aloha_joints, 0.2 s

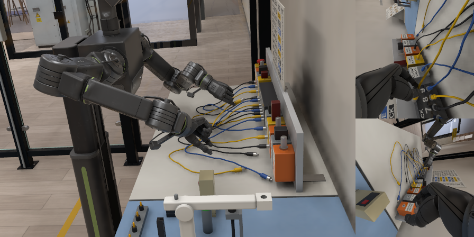R joints 35 110 -57 104 -17 47 38, 410 -448 202, 64 2 -77, 1 100 3, 19, tips 13 18 104, 13 61 106, 6 37 62, -8 34 55, -18 33 50. L joints 29 33 -52 132 4 -75 -14, 476 67 136, 69 30 -66, -43 90 -3, 0, tips 12 -33 105, 14 -47 106, 6 -38 52, -9 -36 47, -18 -35 43. Torso joints 778. Base. Camera 490 -1490 721, -14 92 -38, 99 11 -10
[0.502, 0.571, -0.911, 2.312, 0.067, -1.307, -0.240, 0.00, 0.012, -0.033, 0.105, 0.014, -0.047, 0.106, 0.006, -0.038, 0.052, -0.009, -0.036, 0.047, -0.018, -0.035, 0.043, 0.607, 1.918, -0.993, 1.823, -0.302, 0.822, 0.671, 0.23, 0.013, 0.018, 0.104, 0.013, 0.061, 0.106, 0.006, 0.037, 0.062, -0.008, 0.034, 0.055, -0.018, 0.033, 0.050, 0.778, 0.000, 0.000, 0.000]

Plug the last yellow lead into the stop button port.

[0.502, 0.578, -0.907, 2.313, 0.072, -1.307, -0.241, 0.00, 0.013, -0.041, 0.102, 0.014, -0.039, 0.103, 0.006, -0.037, 0.054, -0.009, -0.036, 0.048, -0.018, -0.035, 0.043, 0.607, 1.918, -0.993, 1.822, -0.302, 0.822, 0.671, 0.23, 0.013, 0.017, 0.104, 0.013, 0.062, 0.105, 0.006, 0.037, 0.061, -0.008, 0.034, 0.055, -0.018, 0.033, 0.050, 0.778, 0.000, 0.000, 0.000]
